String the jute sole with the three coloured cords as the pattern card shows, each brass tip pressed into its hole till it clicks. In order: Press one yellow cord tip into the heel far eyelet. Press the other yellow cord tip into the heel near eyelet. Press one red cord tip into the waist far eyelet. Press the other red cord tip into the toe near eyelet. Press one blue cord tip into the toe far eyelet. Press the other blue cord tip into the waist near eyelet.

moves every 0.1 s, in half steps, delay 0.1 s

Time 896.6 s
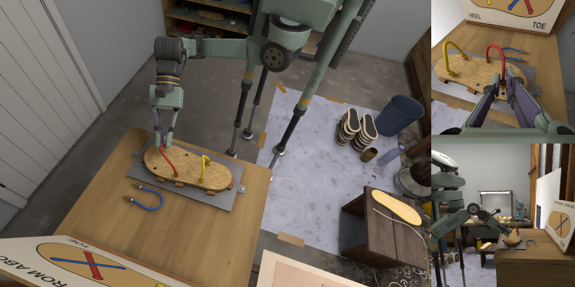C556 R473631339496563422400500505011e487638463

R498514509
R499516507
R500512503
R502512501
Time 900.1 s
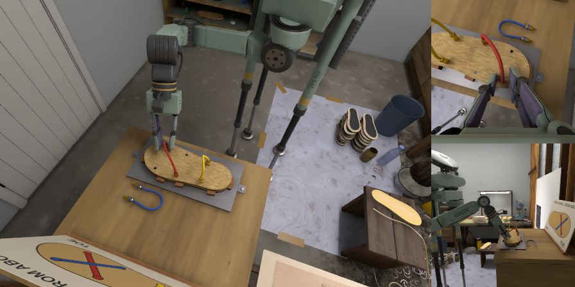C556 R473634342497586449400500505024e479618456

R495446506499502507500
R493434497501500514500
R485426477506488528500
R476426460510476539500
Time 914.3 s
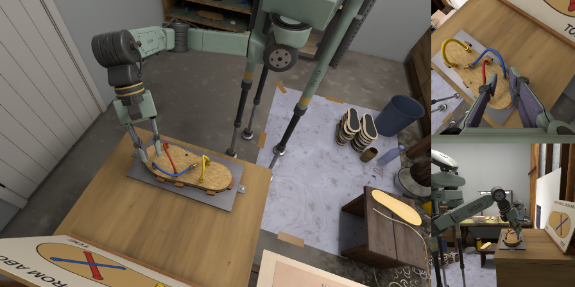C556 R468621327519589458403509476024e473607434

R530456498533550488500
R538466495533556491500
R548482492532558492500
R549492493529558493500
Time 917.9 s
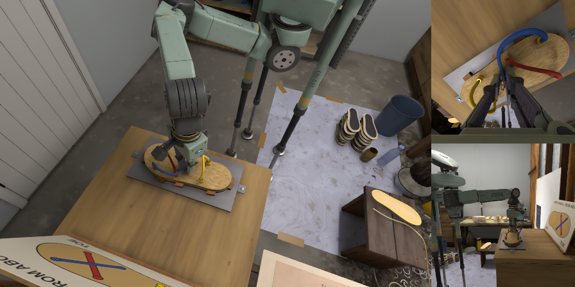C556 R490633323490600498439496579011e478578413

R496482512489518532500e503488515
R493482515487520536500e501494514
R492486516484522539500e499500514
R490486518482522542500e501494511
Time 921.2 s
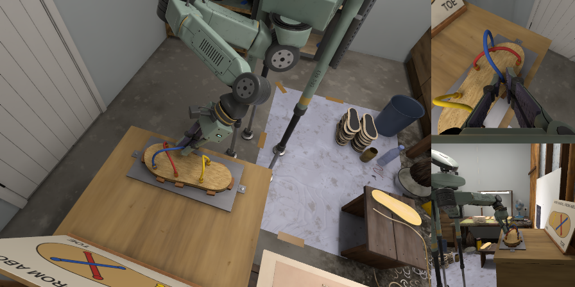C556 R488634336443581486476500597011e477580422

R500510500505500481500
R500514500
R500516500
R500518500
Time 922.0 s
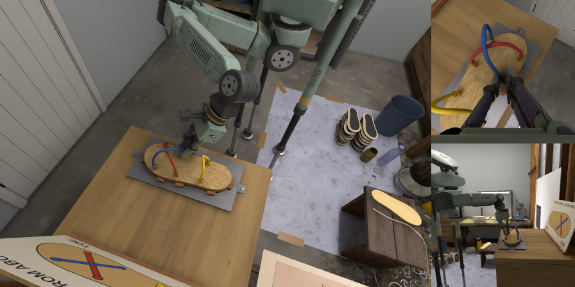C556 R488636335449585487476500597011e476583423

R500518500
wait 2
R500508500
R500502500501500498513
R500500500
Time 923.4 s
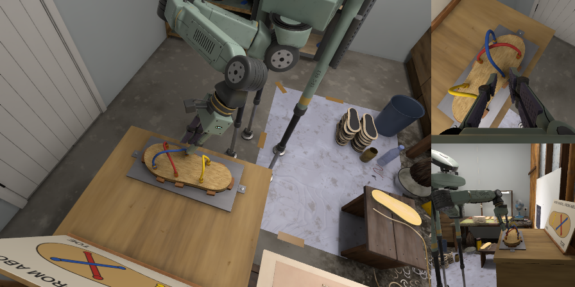C556 R493626336452586481474507596025e477580426

R538432507467490484539
R533438506467490486500
R527446504472492487534
R522458502482494490500
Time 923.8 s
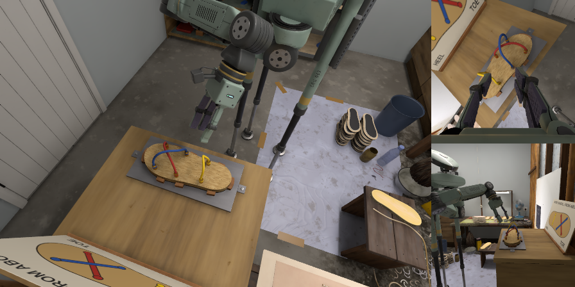C556 R500612338463583458470532590056e477585438

R517470501489496494500
R510484500494498498500
hold
hold
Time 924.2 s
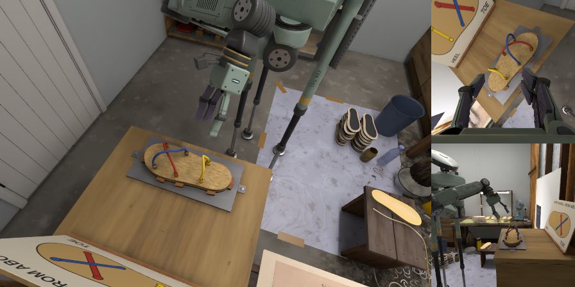C556 R503608338466582453469537588072e477586439

hold
hold
hold
hold
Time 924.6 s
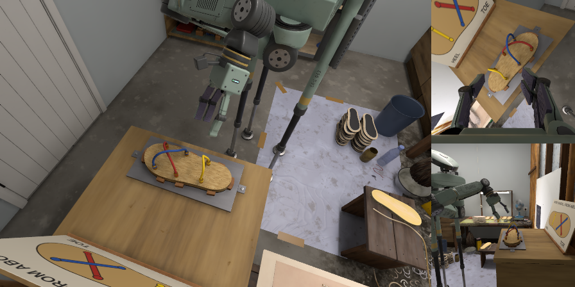C556 R503608338466582454469537588072e477586439

hold
hold
hold
hold
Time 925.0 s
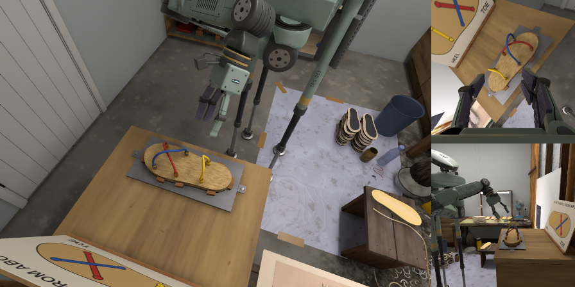C556 R503608338466582454469537588072e477586439

done
